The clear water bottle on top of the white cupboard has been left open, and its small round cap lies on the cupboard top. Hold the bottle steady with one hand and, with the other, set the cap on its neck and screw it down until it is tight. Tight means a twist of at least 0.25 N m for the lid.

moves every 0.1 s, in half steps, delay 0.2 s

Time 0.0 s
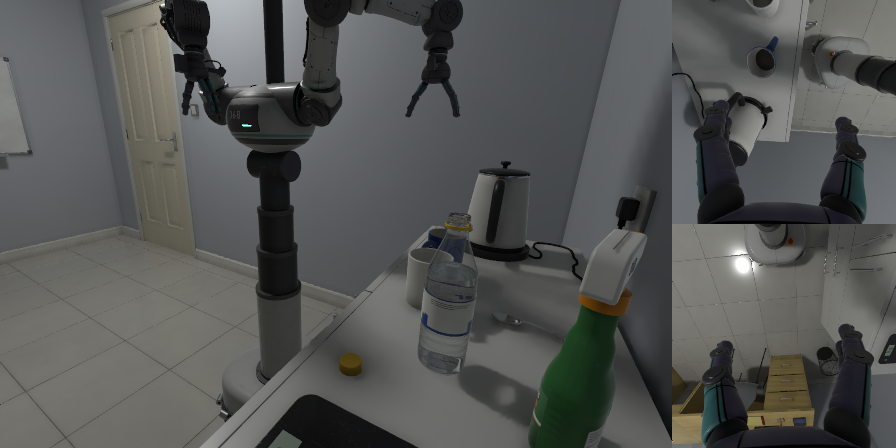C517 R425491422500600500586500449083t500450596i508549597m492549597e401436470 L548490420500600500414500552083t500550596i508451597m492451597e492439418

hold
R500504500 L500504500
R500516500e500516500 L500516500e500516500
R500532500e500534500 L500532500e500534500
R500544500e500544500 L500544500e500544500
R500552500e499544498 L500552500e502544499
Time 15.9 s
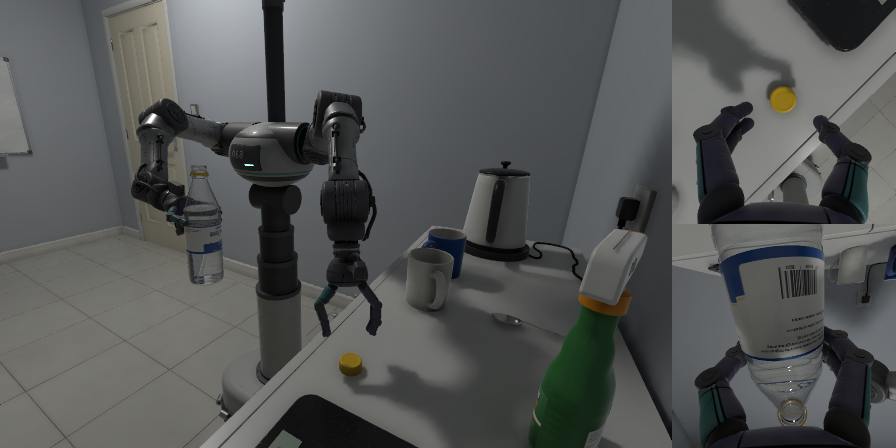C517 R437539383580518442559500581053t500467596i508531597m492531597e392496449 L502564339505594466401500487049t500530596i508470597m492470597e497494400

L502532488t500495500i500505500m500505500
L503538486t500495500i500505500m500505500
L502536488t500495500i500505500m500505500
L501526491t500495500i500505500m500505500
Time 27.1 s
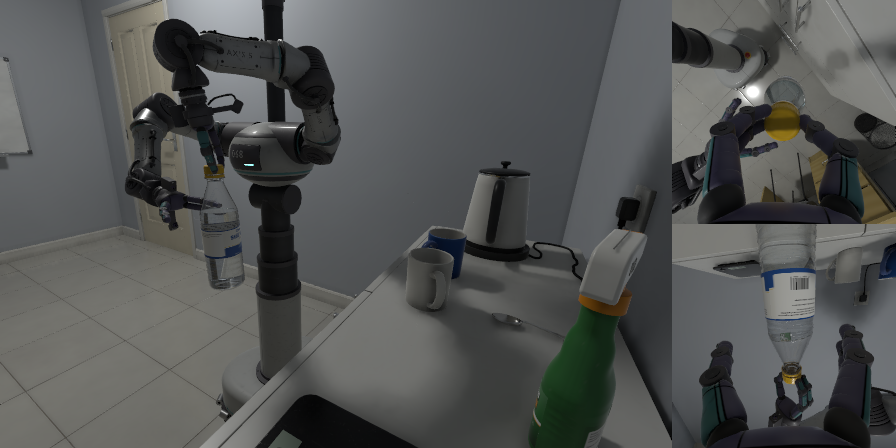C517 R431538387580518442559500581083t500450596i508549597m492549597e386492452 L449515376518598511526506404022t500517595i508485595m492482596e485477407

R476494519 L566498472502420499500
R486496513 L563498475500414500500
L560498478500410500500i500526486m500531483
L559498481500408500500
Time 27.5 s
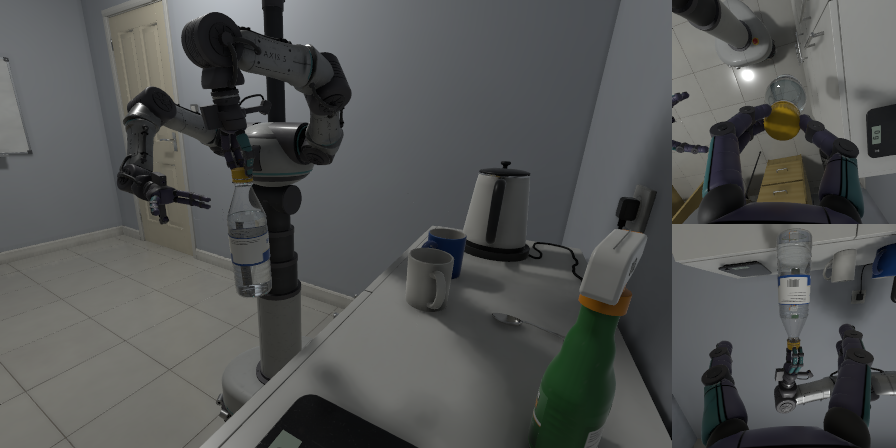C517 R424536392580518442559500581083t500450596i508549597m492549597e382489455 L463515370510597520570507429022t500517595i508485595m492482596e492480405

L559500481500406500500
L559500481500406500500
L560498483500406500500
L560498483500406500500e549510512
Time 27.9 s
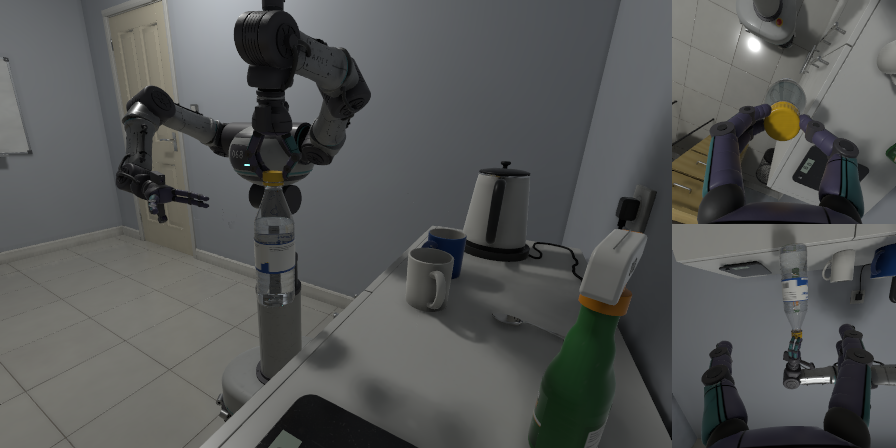C517 R423536393580518442558500581083t500450596i508549597m492549597e381489456 L476516365495597522599508490022t500517595i508485595m492482596e501481406

L559500481499406498500
L559500481499408498500
L557498482498408501500
L558498484498406501500
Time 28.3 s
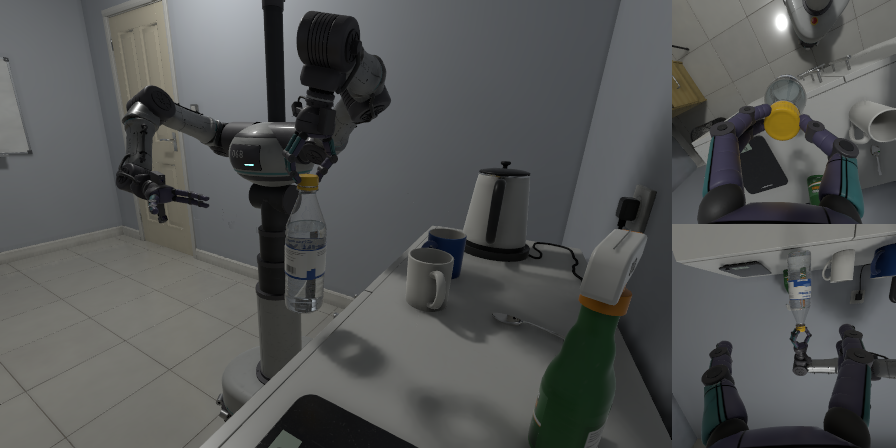C517 R423536393580518442558500581083t500450596i508549597m492549597e381488456 L489516361482597513582507557022t500517595i508485595m492482596e511483409

L558500484500406500500
L557500482500406500500
L557498482498406501500
L557498482496406502500e523508512
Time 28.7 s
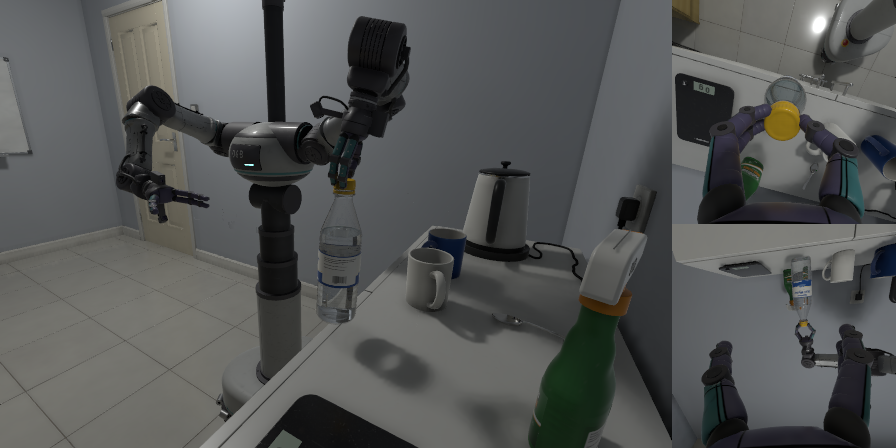C517 R423536393580518442558500581083t500450596i508549597m492549597e381489456 L501517357477597498526508596022t500517595i508485595m492482596e519484413

L557498482497408503500
L556498483499408503500
L554500483498410501500
L549502481496418502500
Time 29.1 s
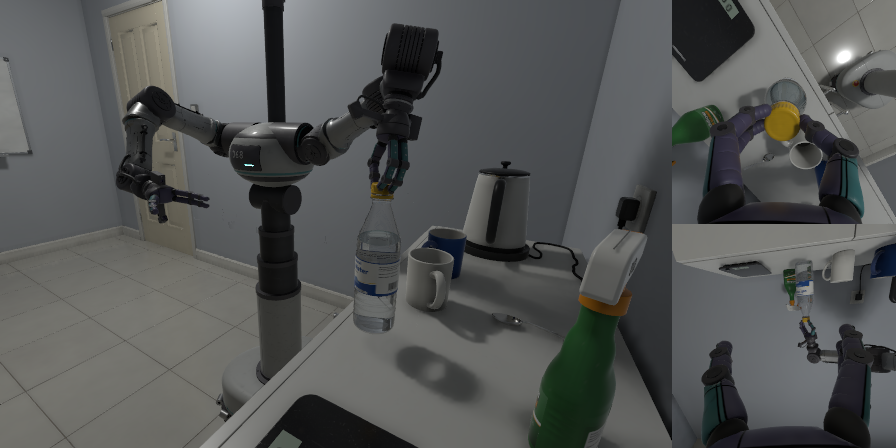C517 R423536393580518442558500581083t500450596i508549597m492549597e381489456 L514517353483597483458509590022t500516595i508485595m492482596e523485415

L544504481496426502500
L539508483498438501500
L531510487498450501500
L525510487498462501500
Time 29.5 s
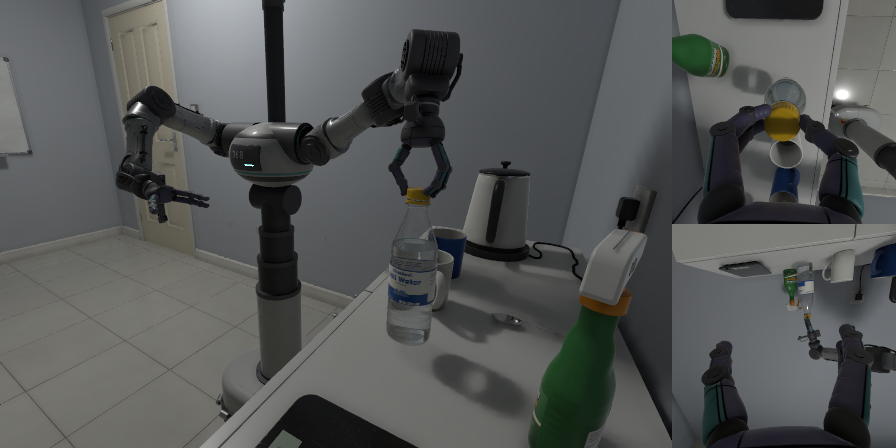C517 R423536393580518442559500581083t500450596i508549597m492549597e381489456 L525519349495596474413509548022t500516595i508485595m492482596e522485415

L519510489498472501500
L512510493500484500500
L507508495500492500500
L503506497500496500500
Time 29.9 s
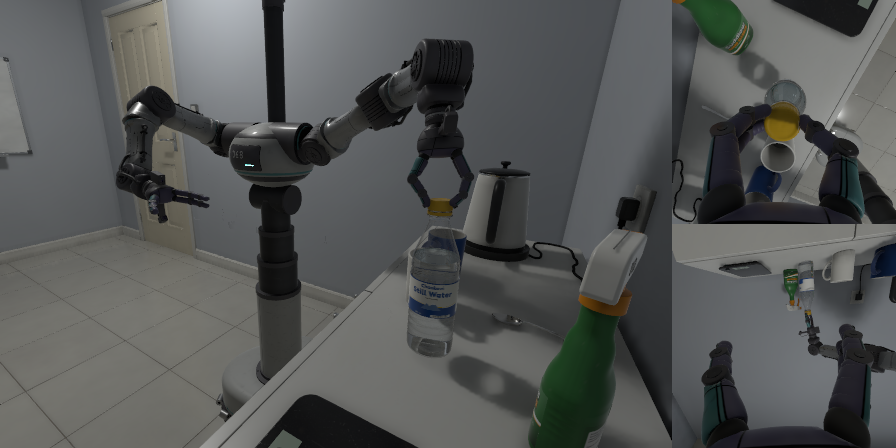C517 R423536393580518442559500581083t500450596i508549597m492549597e381489456 L531522346503596473402508520022t500516595i508485595m492482596e520487412

L500502500
hold
L500500500
Lt500467476m500531482
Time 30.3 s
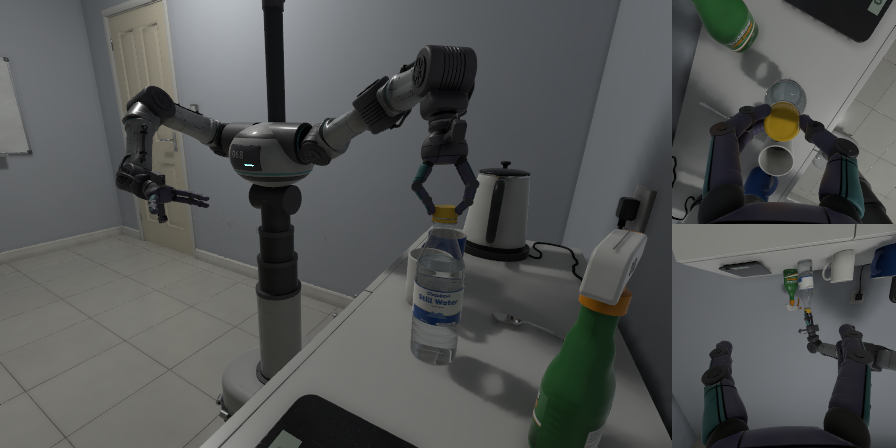C517 R423536393580518442559500581083t500450596i508549597m492549597e381489456 L532523345504596473402508516022t500516595i508485595m492482596e518488411

hold
L500504500t500473484i500521491m500525488
L502504495497500499500t500490497i500508498m500510498
L504502489496500500500t500501500i500501500m500500501
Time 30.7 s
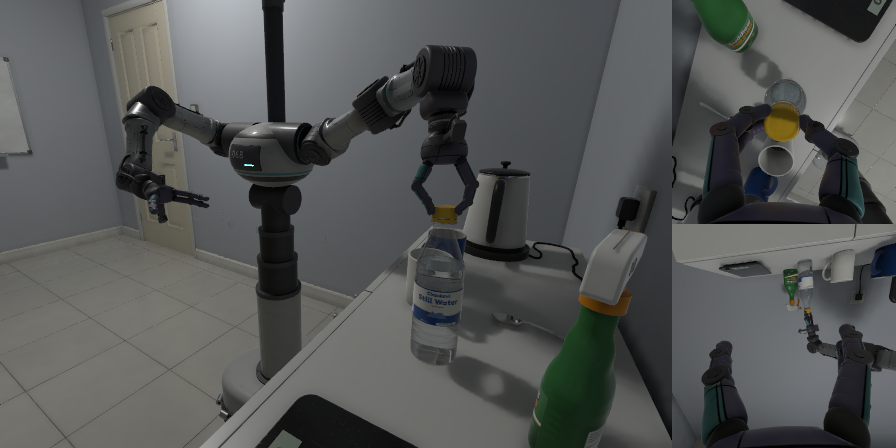C517 R423536393580518442558500581083t500450596i508549597m492549597e381489456 L532523345504596473402508516022t500516595i508485595m492482596e518488410

L503502488495500498500i500500499
L502502490495500498500m500499500
L502502495t500500499i500500499
L502498499t500502500i500499500m500498499
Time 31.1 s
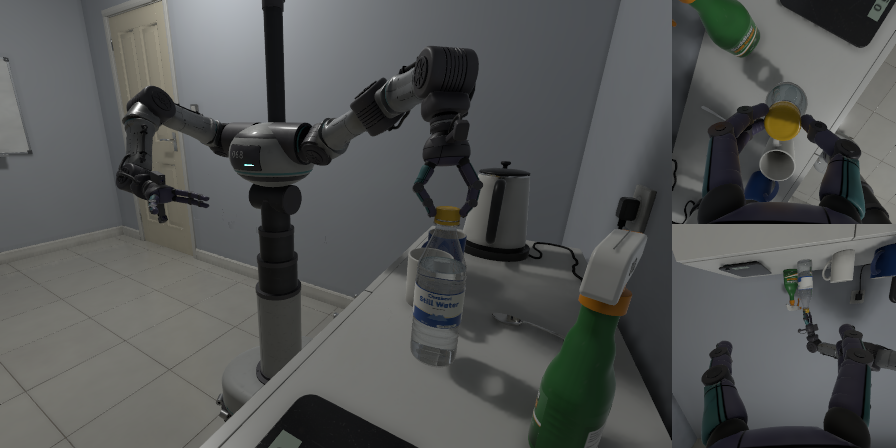C517 R423536393580518442558500581083t500450596i508549597m492549597e381489456 L533524343504595471402509516026t500519595i508482596m492480597e517489409

L500484504t500507500i500494500m500494499
L496468511t500512501i500488501m500491500
L491452524t500513501i500487501m500489500
L487444536t500512501i500488501m500488501e533464542
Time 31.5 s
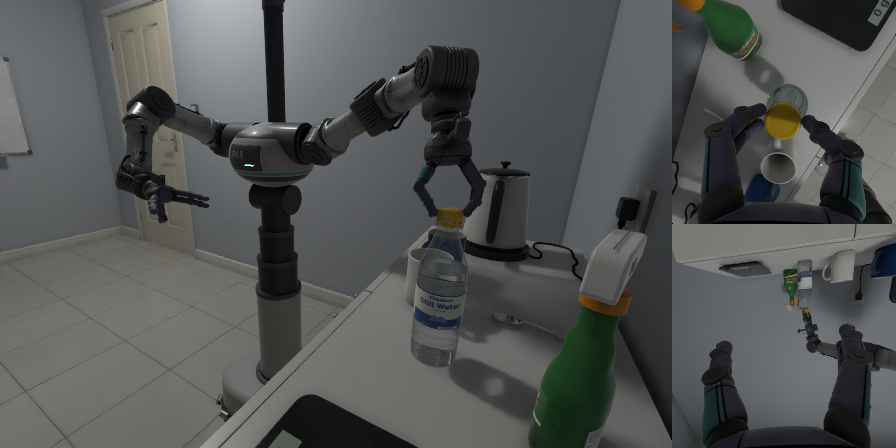C517 R423536393580518442558500581083t500450596i508549597m492549597e381489456 L533523343505595469402510515031t500521595i508480596m492478596e517489409

L486448543m500493500
L485456541m500496500
L487468532
L486480523500502500500e524514511
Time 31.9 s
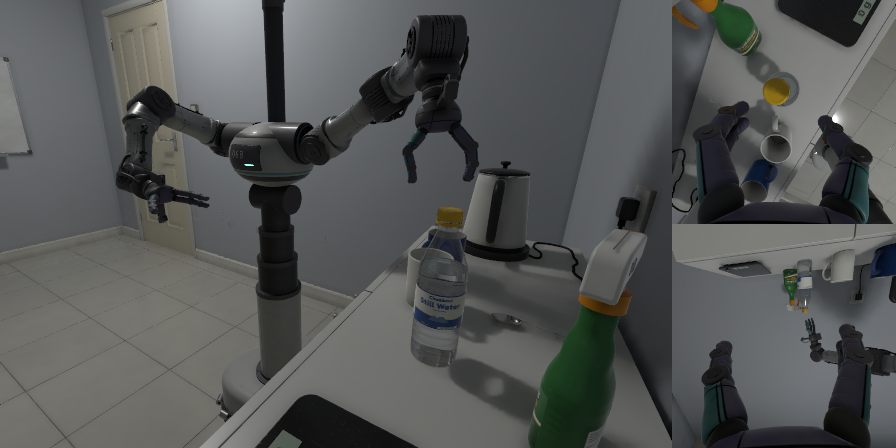C517 R423536393580518442558500581083t500450596i508549597m492549597e381489456 L530512349505595469402510516059t500536596i508466597m492465597e523482417

L494486516500500500500e526538500
L501490508e514528496
hold
hold
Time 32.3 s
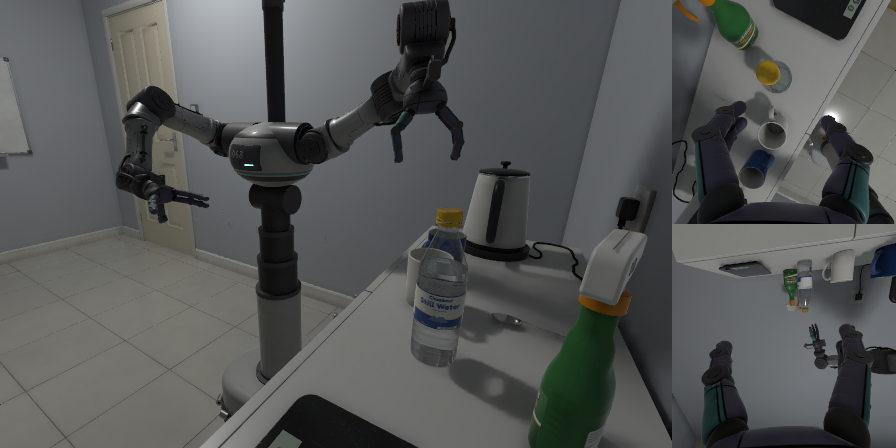C517 R423536393580518442558500581083t500450596i508549597m492549597e381489456 L528507355504595469402510516061t500537596i508464597m492464597e528484421

hold
hold
hold
hold
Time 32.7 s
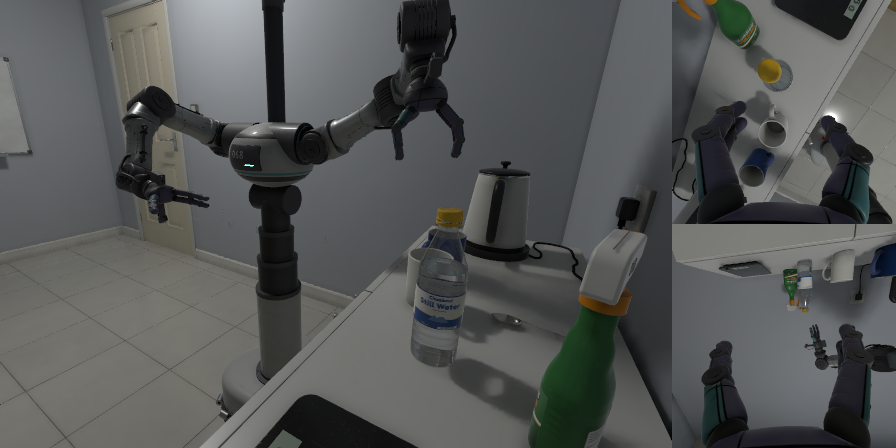C517 R423536393580518442558500581083t500450596i508549597m492549597e381489456 L528506355505595469402510516062t500537596i508464597m492464597e528485420

hold
hold
hold
hold
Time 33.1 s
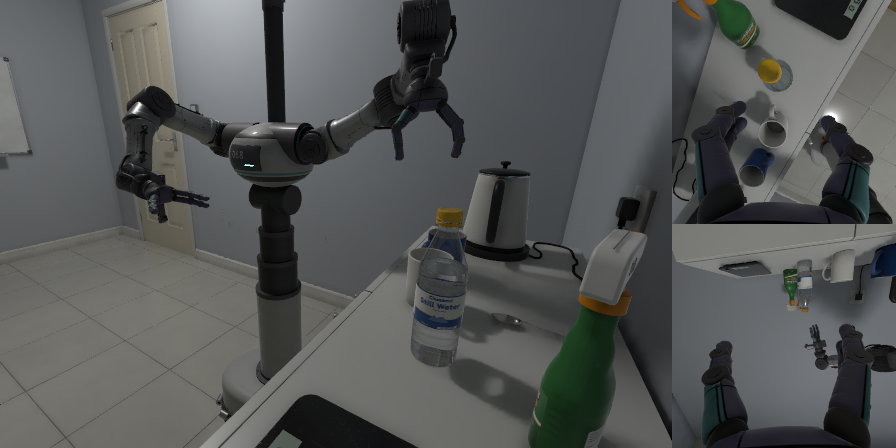C517 R423536393580518442558500581083t500450596i508549597m492549597e381489456 L528506355505595469402510516062t500537596i508464597m492464597e528485420

hold
hold
hold
hold
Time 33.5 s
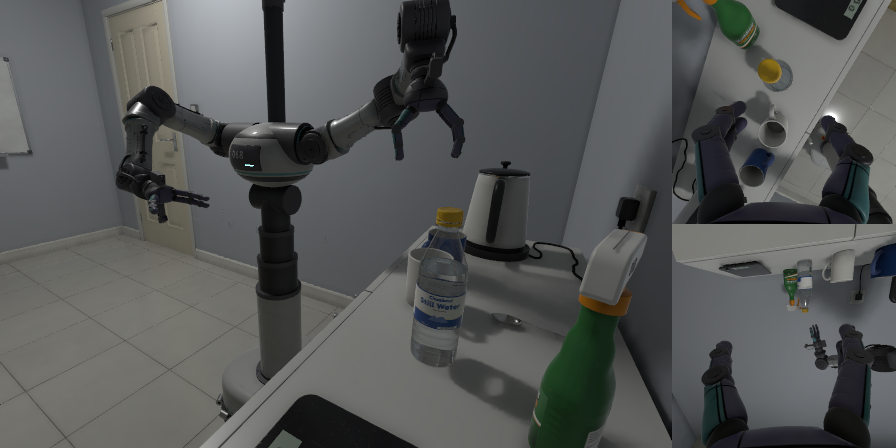C517 R423536393580518442558500581083t500450596i508549597m492549597e381489456 L528506355505595469402510516062t500537596i508464597m492464597e528485420

done
